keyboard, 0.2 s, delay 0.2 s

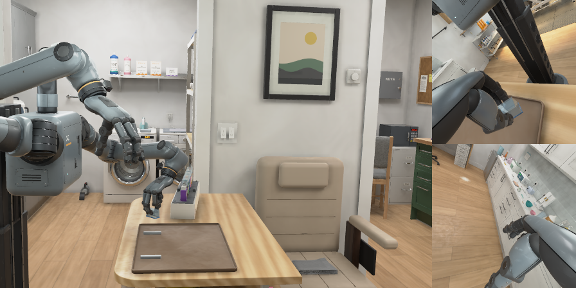R -222 164 1044, 0 100 1, 86 0 -51, 96, tips 17 -13 122, 29 106 123, 6 107 125, -18 107 121. L -229 483 1706, -3 100 -2, 61 4 79, 18, tips 16 -29 124, 25 -63 125, 6 -64 125, -13 -40 62. Base. Camera 1424, 0 13 99, 100 -3 0

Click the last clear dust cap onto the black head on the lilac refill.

L> d10 r13 w18 q12 x15 ring 0 -1 -2
